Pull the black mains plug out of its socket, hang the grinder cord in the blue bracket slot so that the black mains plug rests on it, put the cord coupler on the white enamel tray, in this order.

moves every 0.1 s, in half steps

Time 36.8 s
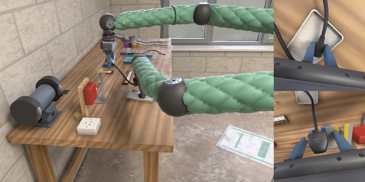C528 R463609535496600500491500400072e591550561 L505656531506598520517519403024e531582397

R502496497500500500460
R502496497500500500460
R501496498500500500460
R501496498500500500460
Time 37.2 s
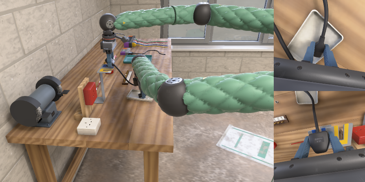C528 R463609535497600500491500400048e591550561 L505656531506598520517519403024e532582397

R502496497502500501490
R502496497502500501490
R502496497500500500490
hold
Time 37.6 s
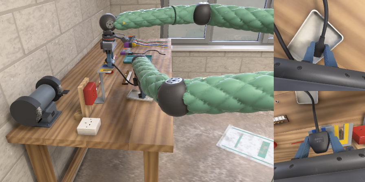C528 R463609535496600500491500400048e591550561 L505656531506598520517519403024e532582397

hold
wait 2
R495494497502504501500 L491496499502504501500
R486492496501506503500 L482496503503508499500
R478494499 L474496505503510499500
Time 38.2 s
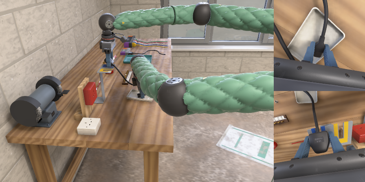C528 R462608535496600501488500401048e590550560 L503656531506598521514520403024e532583398

R477496500501502503500 L474498505504510500500
R478498501 L474496505504510500500
R482498499501502503500 L474496505504512500500
R490498497501500503500 L475494506504512500500
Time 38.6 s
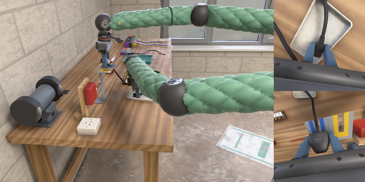C528 R457609535495600501487500401048e586551555 L497656533508597523507522403024e533584400

R499496497501500503524 L479496504503508502500
R503496499 L488496500503504502500
L497496498502502501500
hold
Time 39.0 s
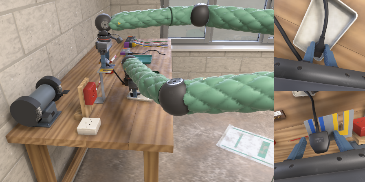C528 R456609536494600501487500401072e586551555 L494656534508597524503524403024e533585401

hold
hold
R502494497
R501482498
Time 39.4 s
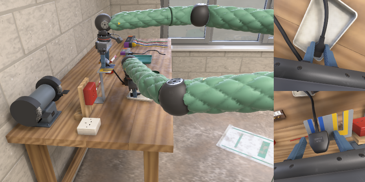C528 R456609535494600501487500401072e586551555 L494656534508597524503524403024e533585401

R497466498
R494446499
R493436500
R496432511
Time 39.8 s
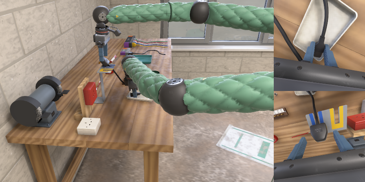C528 R454598536494600501487500401072e585547553 L494656534508597524503524403024e533585401

R498436520
R501448522
R502462517
R502478508
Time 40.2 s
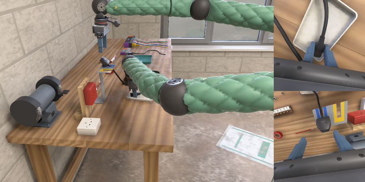C528 R454589541494600501487500401072e585542552 L494656534508597524503524403024e533585402

hold
hold
hold
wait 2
L501494498
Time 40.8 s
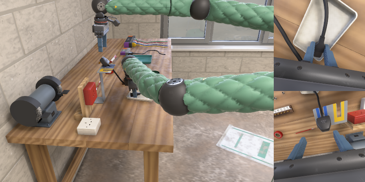C528 R454589541494600501487500401072e585542552 L494656534508597524503524403024e533585401

R504496498
L503494499
R504496498
hold
hold
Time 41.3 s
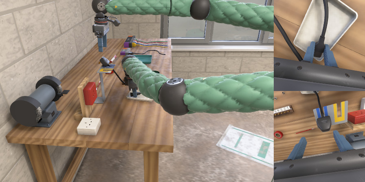C528 R454589541494600501487500401072e585542552 L494656534508597524503524403024e533585402

L499506497
L499514497
L502512497
hold
